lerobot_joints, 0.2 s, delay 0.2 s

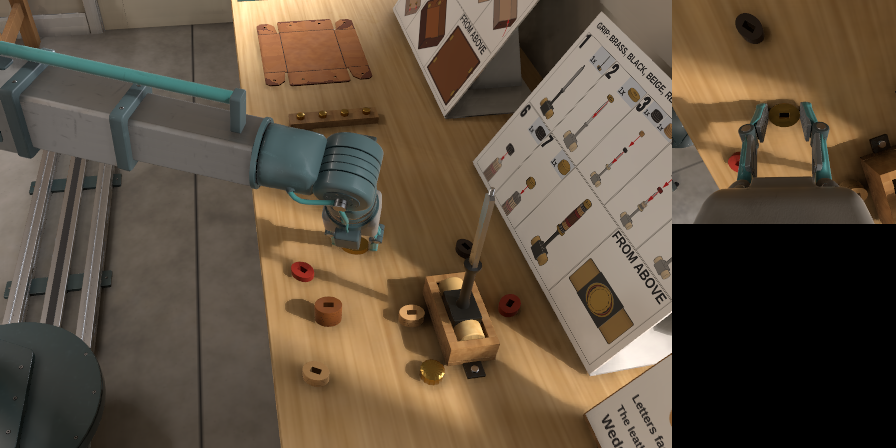R joints 21 85 100 127 25 -86 87, 721 -160 18, 15 39 -91, 94 -35 0, 41. Torso joints 586. Camera 570 -795 703, 13 69 -71, 99 -17 2
{"j1.pos": 21.4, "j2.pos": 84.9, "j3.pos": 99.8, "j4.pos": 126.8, "j5.pos": 24.9, "j6.pos": -85.6, "j7.pos": 86.7, "grip.pos": 43, "t1.pos": 585.6}

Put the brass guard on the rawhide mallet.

{"j1.pos": 21.5, "j2.pos": 85.8, "j3.pos": 99.4, "j4.pos": 126.4, "j5.pos": 24.9, "j6.pos": -86.3, "j7.pos": 87.5, "grip.pos": 35, "t1.pos": 585.7}
